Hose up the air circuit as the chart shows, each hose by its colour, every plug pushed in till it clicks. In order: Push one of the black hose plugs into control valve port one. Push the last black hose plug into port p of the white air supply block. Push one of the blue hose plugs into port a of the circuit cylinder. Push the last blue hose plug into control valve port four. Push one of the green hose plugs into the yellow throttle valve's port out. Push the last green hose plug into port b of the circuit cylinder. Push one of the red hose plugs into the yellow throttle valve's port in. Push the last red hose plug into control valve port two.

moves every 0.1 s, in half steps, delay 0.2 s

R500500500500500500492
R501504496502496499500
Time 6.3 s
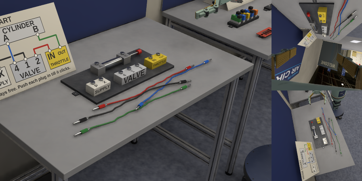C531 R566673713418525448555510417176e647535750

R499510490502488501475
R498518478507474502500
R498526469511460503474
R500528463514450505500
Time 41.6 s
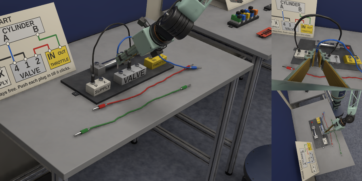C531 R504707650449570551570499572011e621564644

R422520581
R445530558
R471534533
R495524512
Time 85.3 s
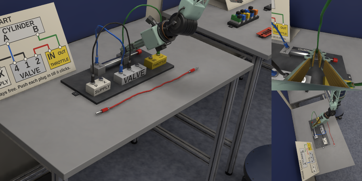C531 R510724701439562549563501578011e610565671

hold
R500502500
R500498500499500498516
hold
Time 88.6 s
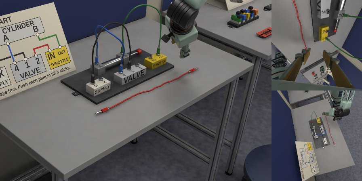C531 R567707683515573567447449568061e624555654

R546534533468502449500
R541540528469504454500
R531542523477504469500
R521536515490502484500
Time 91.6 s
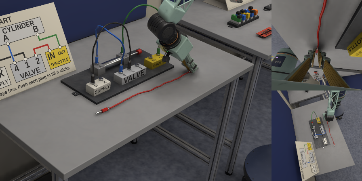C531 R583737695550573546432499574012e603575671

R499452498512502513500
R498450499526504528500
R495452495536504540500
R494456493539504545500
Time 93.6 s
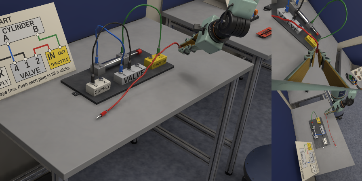C531 R571708684460564565533443576012e639543648

R460490505459520540500
R453490511460520536500
R434492524468516527500
R415500539480510518500
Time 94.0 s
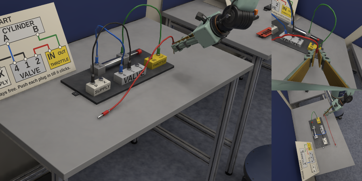C531 R563706683448566555556478580012e641539654

R413520552
R425536553
R454542537
R482540517
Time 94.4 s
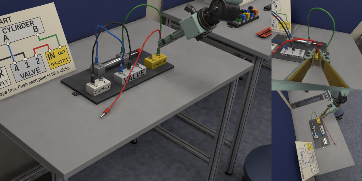C531 R548707691445567549565498576012e635540664

R499522502
R500510500
hold
hold
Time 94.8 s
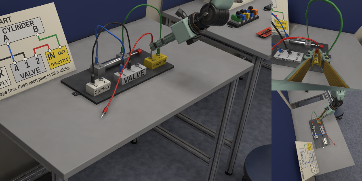C531 R542714695443566549564499577012e627547666

hold
hold
hold
R500504500
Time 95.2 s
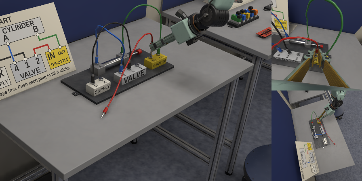C531 R542714695443566549564499577012e627547666

R502508499
R502512499
R500512500
R500512500
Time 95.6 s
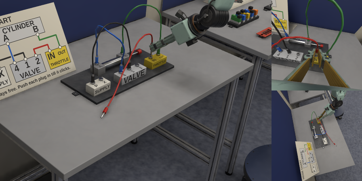C531 R542715695443566549564499577012e627547666

R500512500
R500510500
R501512502
R502512501
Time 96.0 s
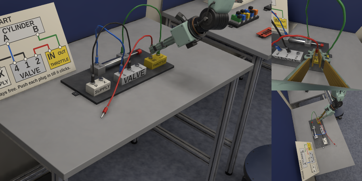C531 R542718695443566549564499577012e625549666

R502512499
R502512499
R500514500
R501514502
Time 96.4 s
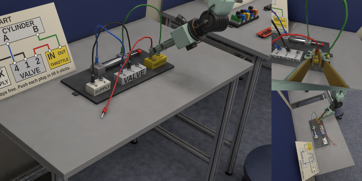C531 R542720695442566549564499577012e623551665

R501514502
R501516502
R500518500
R500520500
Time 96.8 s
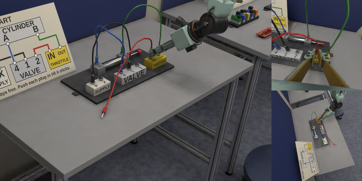C531 R542721695442565549564499577012e622553664

R501518502
R501518502
R501518502
hold
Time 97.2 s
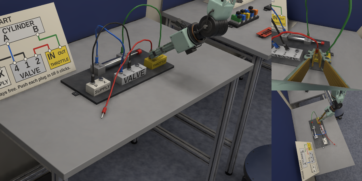C531 R542724695442565549564499577012e621555664

R500500500500500500500
hold
hold
hold
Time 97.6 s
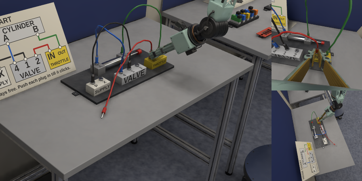C531 R542724695441564549564499577012e620555663

hold
hold
hold
R498498501499500498515
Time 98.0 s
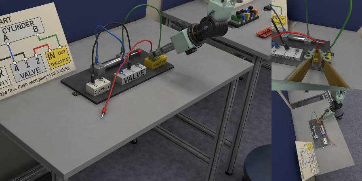C531 R542724695442565549564499577012e620555663

hold
R500498500
hold
R501498498
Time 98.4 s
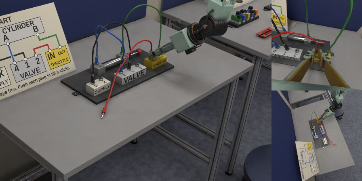C531 R542724695442565549564499577023e620555664

R510490491
R522476482
R541454466496504499500
R552436455489508497500
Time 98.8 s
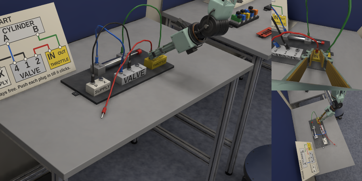C531 R543723694442565549564499577027e621554663

R551426443478514494500
R534428435466520490500
R500450432461522488500
R473472431461520488500
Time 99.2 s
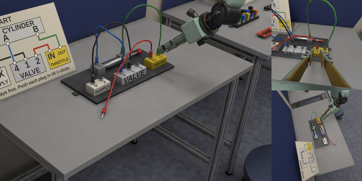C531 R553709684446571545569506572027e635541662

R454490438461520488500
R454494444462518490500
R455494448464516491500
R457498454467514492500
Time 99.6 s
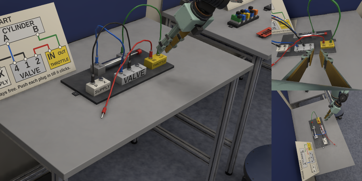C531 R548704671458585533580518557027e644533666

R459498457467514494500
R462498458467514494500
R462498460467514494500
R462500458467514494500
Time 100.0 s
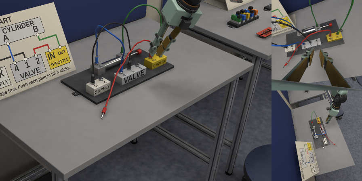C531 R540703661466592518587524543027e641534670

R462500458467514494507
R460498459465514495500
R459498457465514495513
R459500455463516493500
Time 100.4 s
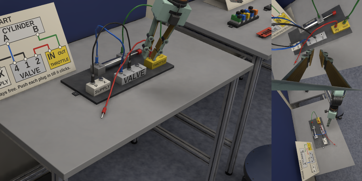C531 R532703653471596502592527527027e637537673

R456500452461518494511
R451500449459518492500
R448500444457520493500
R444506438452522492510
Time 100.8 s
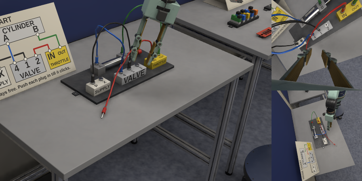C531 R524702644475595483596526509049e631541677

R441510433450524491500
R431516427448524491504
R425528421444526490500
R424540419444526492500
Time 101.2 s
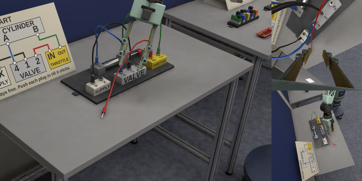C531 R513704631478589460597518485061e621549680

R429556428449524495500
R443560441458520497500
R463552464473512501500
R479536483486506504500
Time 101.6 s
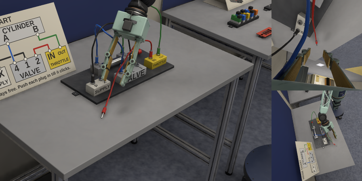C531 R499713615475574438594502465062e606567681

R492516494
hold
R500502500
hold
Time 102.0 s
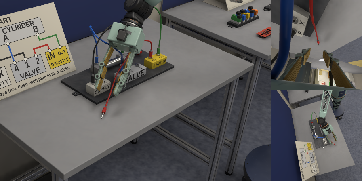C531 R495719611472569433592500462062e600577681

hold
R499508496502496499488
R498516492508490498466
R494528487514480496500
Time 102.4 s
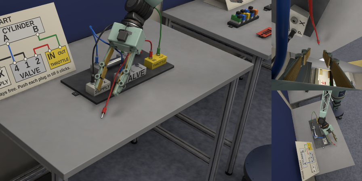C531 R495719611472568433592500462062e600577681

R494534485517474495500
R492542486521472494500
R493546488519474495500
R494542491514484496500
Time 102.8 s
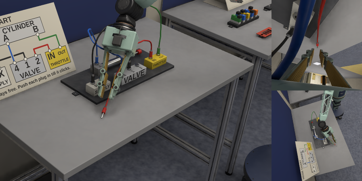C531 R494726609484576437597501476028e597583678

R497538495
R501528496
R500522500
R500516500
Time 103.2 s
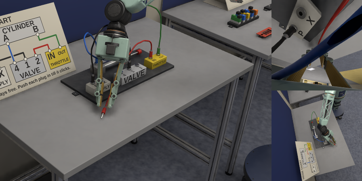C531 R493734607493581442599499486028e592594674

R500510500
hold
R500502500
hold
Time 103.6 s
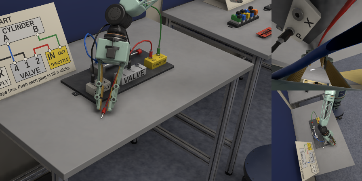C531 R493737607492581442599500486028e591596674

R500500500498500501472
hold
hold
hold
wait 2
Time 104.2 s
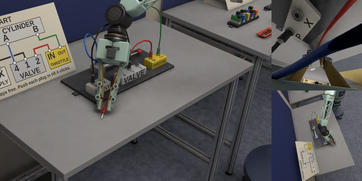C531 R493737607492581441599500486016e591596674

hold
hold
R500484500
R501464502502500501500
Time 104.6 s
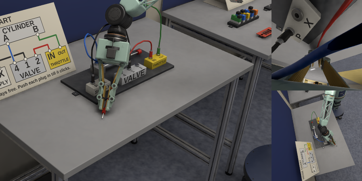C531 R493737607492581441599500486011e591596674

R509434512512494505500
R521414523525484510500
R539414545539476514500
R554430564548472516500
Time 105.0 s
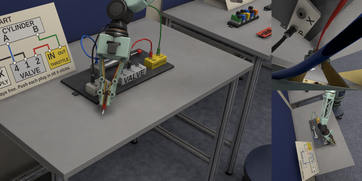C531 R493730608491582443599502487011e594590674

R564452576552470517500
R564464578555468518500
R561474573555470518500
R557476567554472517500
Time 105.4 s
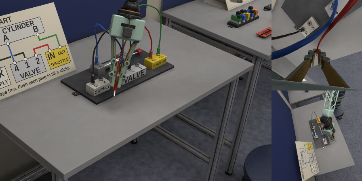C531 R504715620487593465598516508011e607568672

R552478561552474515500
R546480556547476514500
R543482553543478515500
R543482551541478514500
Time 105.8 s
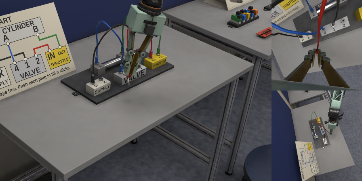C531 R515710634478597493591523534011e621553667

R540482547539480514500
R536484548537482513500
R536486548534484512500
R536486550532484512500
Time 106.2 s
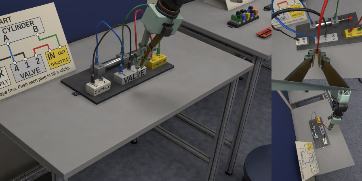C531 R524707645467593513581521555011e631545663

R535488553533482514500
R534492557533482514500
R526496566533484514500
R510502574535484513500
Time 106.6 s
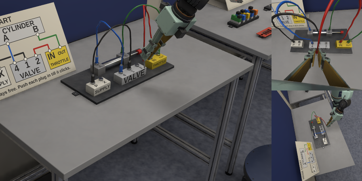C531 R532704655456585527571515569011e637540660

R486512578532484512500
R457530570523488508500
R444542554512494507500
R460548529
